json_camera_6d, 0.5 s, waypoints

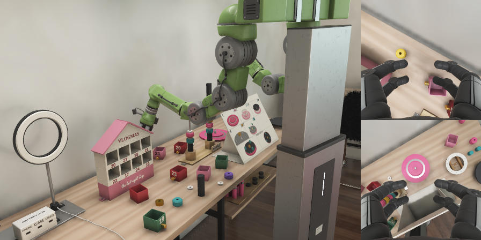R 275 -181 1799, -10 81 57, 91 -15 37, 52, tips 18 -34 133, 18 34 133, -18 33 133, -18 -34 133. L -199 95 1598, -34 89 30, 17 -26 95, 48, tips 18 32 132, 18 -32 132, -18 -32 131, -18 33 132. Base. Camera 674, -4 -96 -29
{"right": {"position": [0.275, -0.181, 1.799], "rotation": [-0.392, -0.560, 0.730, 0.915, -0.152, 0.374], "gripper": 0.052, "thumb": [0.018, -0.034, 0.133], "index": [0.018, 0.034, 0.133], "middle": [-0.018, 0.033, 0.133], "ring": [-0.018, -0.034, 0.133]}, "left": {"position": [-0.199, 0.095, 1.598], "rotation": [-0.923, -0.379, 0.067, 0.174, -0.255, 0.951], "gripper": 0.048, "thumb": [0.018, 0.032, 0.132], "index": [0.018, -0.032, 0.132], "middle": [-0.018, -0.032, 0.131], "ring": [-0.018, 0.033, 0.132]}, "base": [0.000, 0.000, 0.000]}

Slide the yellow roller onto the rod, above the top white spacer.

{"right": {"position": [0.274, -0.180, 1.799], "rotation": [-0.392, -0.560, 0.730, 0.915, -0.153, 0.374], "gripper": 0.052, "thumb": [0.018, -0.034, 0.133], "index": [0.018, 0.034, 0.133], "middle": [-0.018, 0.034, 0.133], "ring": [-0.018, -0.033, 0.133]}, "left": {"position": [-0.268, 0.161, 1.542], "rotation": [-0.878, -0.365, -0.309, -0.217, -0.273, 0.937], "gripper": 0.048, "thumb": [0.018, 0.031, 0.131], "index": [0.018, -0.033, 0.132], "middle": [-0.018, -0.032, 0.131], "ring": [-0.018, 0.032, 0.131]}, "base": [0.000, 0.000, 0.000]}
